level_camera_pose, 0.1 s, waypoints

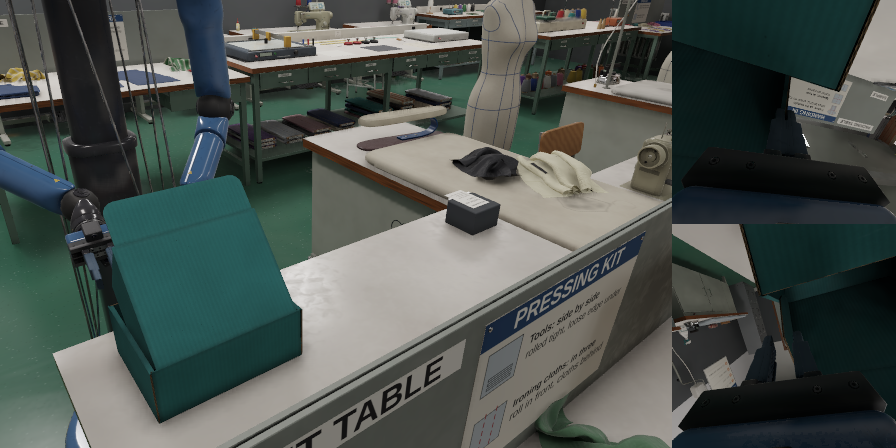R -410 543 807, 54 26 -80, 84 -6 54, 26. L -181 552 937, 67 14 -73, 72 10 69, 2. Base. Camera 724, 1 46 89, 100 -3 0
R397636452554526420584494554026 L455638484567514427572510569002 B500500500

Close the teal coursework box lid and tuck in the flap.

R394633450553548430580498560029 L455638484567515428572509569000
